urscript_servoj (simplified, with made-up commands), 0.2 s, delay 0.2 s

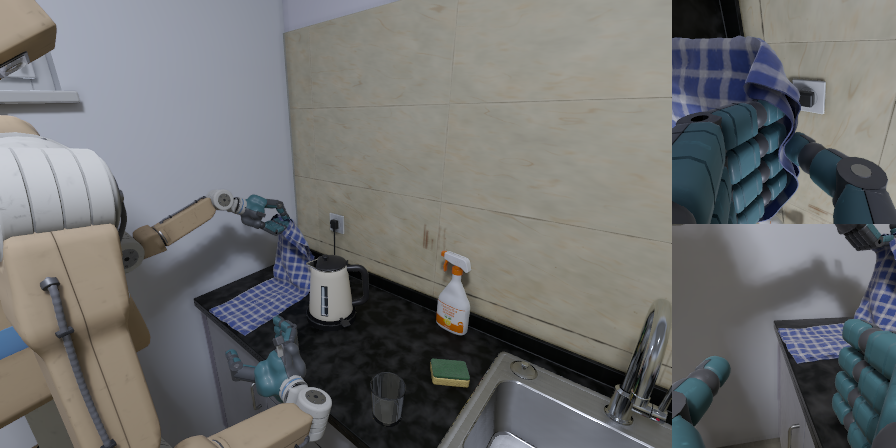R joints -8 8 76 102 -76 -22, 381 -65 926, 31 95 -4, 95 -31 -1, 109, tips 0 -69 181, 43 66 184, 14 66 184, -14 66 184, -43 66 184. L joints 32 15 78 26 -47 169, 792 226 1105, 85 -22 -48, 47 -12 88, 0, tips 0 13 181, 43 -9 184, 14 -9 184, -14 -9 184, -43 -9 184. Torso joints 694. Camera -59 -652 1515, 76 55 -34, 58 -81 -3
right: servoj([-0.1327, 0.1347, 1.3196, 1.7760, -1.3326, -0.3787])
right: rq_move(77)
right: set_thumb([0.000, -0.069, 0.181])
right: set_index([0.043, 0.066, 0.184])
right: set_middle([0.014, 0.066, 0.184])
right: set_ring([-0.014, 0.066, 0.184])
right: set_little([-0.043, 0.066, 0.184])
left: servoj([0.5516, 0.2604, 1.3543, 0.4559, -0.8287, 2.9554])
left: rq_move(255)
left: set_thumb([0.000, 0.013, 0.181])
left: set_index([0.043, -0.009, 0.184])
left: set_middle([0.014, -0.009, 0.184])
left: set_ring([-0.014, -0.009, 0.184])
left: set_little([-0.043, -0.009, 0.184])
set_torso([0.694])

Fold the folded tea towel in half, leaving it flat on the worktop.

right: servoj([-0.1324, 0.1346, 1.3195, 1.7751, -1.3318, -0.3780])
right: rq_move(75)
right: set_thumb([0.000, -0.069, 0.180])
right: set_index([0.043, 0.067, 0.184])
right: set_middle([0.014, 0.067, 0.184])
right: set_ring([-0.014, 0.067, 0.184])
right: set_little([-0.043, 0.066, 0.183])
left: servoj([0.3914, 0.2475, 1.5146, 0.4432, -0.8019, 2.9560])
left: set_thumb([0.000, -0.015, 0.165])
left: set_index([0.043, 0.004, 0.178])
left: set_middle([0.014, 0.004, 0.178])
left: set_ring([-0.014, 0.004, 0.178])
left: set_little([-0.043, 0.004, 0.178])
